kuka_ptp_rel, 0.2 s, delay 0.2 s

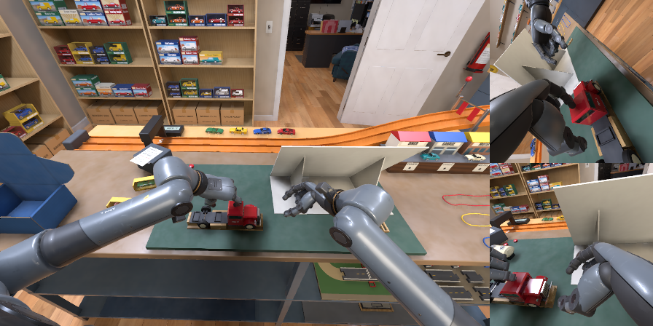R joints 23 37 -38 122 39 -62 71, 520 12 145, -14 65 -74, 99 9 -11, 25, tips 17 18 124, 26 75 125, 6 44 75, -13 40 66. L joints 3 63 -19 134 53 -55 -22, 495 204 116, 34 12 -93, -43 90 -4, 35, tips 17 -11 124, 27 -81 124, 6 -44 74, -13 -40 66. Torso joints 713. Base. Camera 127 24 618, 73 23 -64, 29 -96 0

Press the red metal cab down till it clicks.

R: PTP_REL {A1 -0.01, A2 0.03, A3 0.04, A4 0.03, A5 0.06, A6 0.00, A7 -0.02}
R: GRIP(24.6)
L: PTP_REL {A1 0.39, A2 -0.04, A3 -0.25, A4 0.03, A5 -0.25, A6 -0.58, A7 0.57}
L: GRIP(35.3)
L: SET_index({index_x -0.5, index_y -0.9, index_z 1.1})
